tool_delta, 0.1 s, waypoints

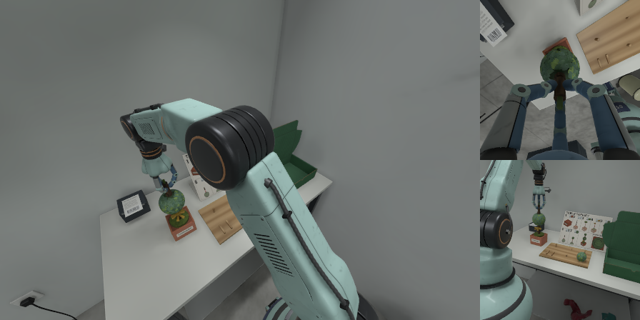R -280 452 415, -1 100 0, 92 1 -39, 11, tips 0 -14 145, 12 7 145, -12 7 145. Base. Camera 747, 0 62 79, 100 0 0

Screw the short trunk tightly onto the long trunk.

R500500504499500511489t500518490i475488483m523487484 B500500500
